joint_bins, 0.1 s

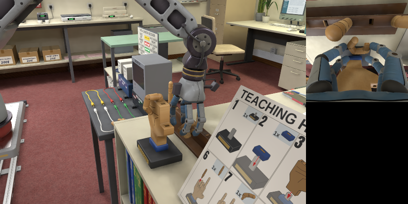R joints 21 44 88 0 56 70, 855 -214 90, -12 4 -99, -1 -100 -4, 53, tips 18 -31 147, 18 38 147, -18 29 146, -18 -28 146. Torso joints 375. Camera 529 -791 460, 34 85 -41, 93 -37 -1

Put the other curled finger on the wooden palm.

123 123 127 127 139 134 75 128 128 128 128 128 128 128 128 128 128 128 128 128
